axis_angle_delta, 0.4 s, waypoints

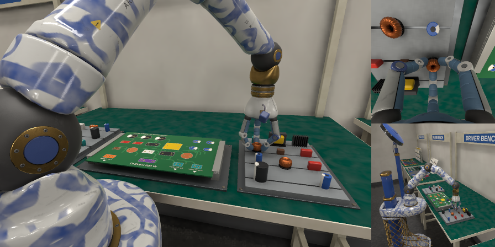R 554 -115 40, 0 1 -100, 15 99 1, 24, tips 0 -20 146, 17 10 146, -17 10 146. Base. Camera 10 -267 299, 75 58 -33, 60 -80 -4

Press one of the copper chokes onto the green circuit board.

position: -3.5 3.3 4.9; gripper: 0.9; thumb: 0.0 2.0 -1.0; index: -2.5 -1.4 -1.6; middle: 2.5 -1.4 -1.7
base: 0.0 0.0 0.0
